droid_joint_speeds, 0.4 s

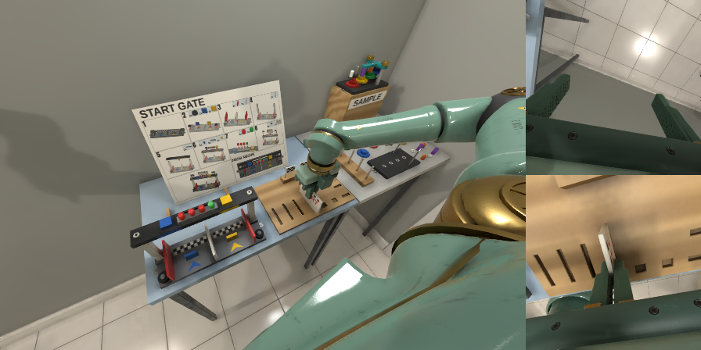R joints 86 83 -99 127 -131 86 31, 355 -370 55, 0 0 -100, -17 -99 0, 4. L joints 140 58 -128 105 -102 100 -172, 475 338 249, 0 0 -100, 0 100 0, 110. Torso joints 279. Base. Camera 154 -46 532, 54 -39 -74, -58 -81 0

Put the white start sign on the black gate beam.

[0.25, 0.07, 0.23, 0.16, 0.11, 0.48, -0.30, 1.00, 0.00, 0.00, 0.00, 0.00, 0.00, 0.00, 0.00, 0.00, 0.000, 0.000, 0.000, 0.000]
